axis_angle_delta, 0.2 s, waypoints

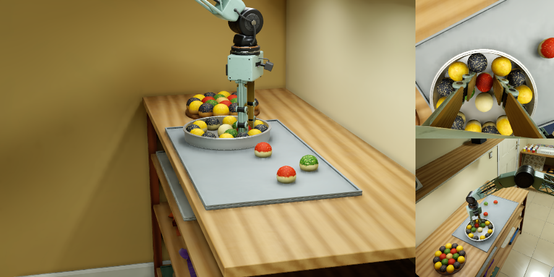R 1031 238 46, 0 0 -100, -54 -84 0, 45. Base. Camera 520 -1830 630, 18 94 -28, 98 -19 -2

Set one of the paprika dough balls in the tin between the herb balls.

position: 0.0 0.0 -0.3; gripper: 5.2
base: 0.0 0.0 0.0
